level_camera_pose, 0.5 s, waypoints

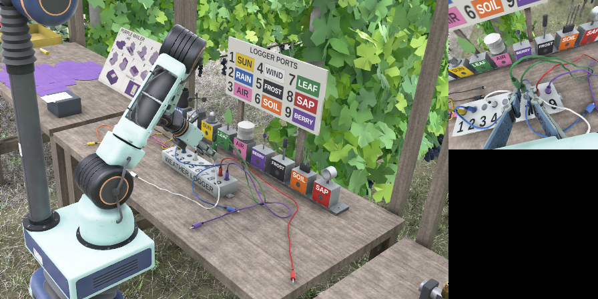R -6 802 1540, 54 71 45, 65 -1 -76, 15. Base. Camera 922, 2 45 89, 100 -5 0
R499701635554571545565499424015 B500500500

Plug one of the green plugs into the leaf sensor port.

R499706635554571546565500424000
